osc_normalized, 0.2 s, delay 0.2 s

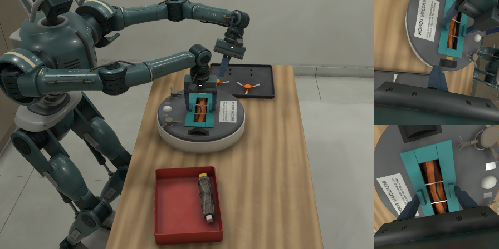R 521 113 87, 1 0 -100, -94 -34 -1, 83. L 536 277 135, -13 -46 -88, -92 -26 28, 0. Base. Camera 1050 -1088 1036, -35 71 -62, 91 42 -3

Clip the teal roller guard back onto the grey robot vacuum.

[0.000, 0.000, 0.062, 0.000, 0.000, 0.000, -0.33, 0.000, 0.000, 0.000, 0.000, 0.000, 0.000, 1.00, 0.000, 0.000, 0.000]
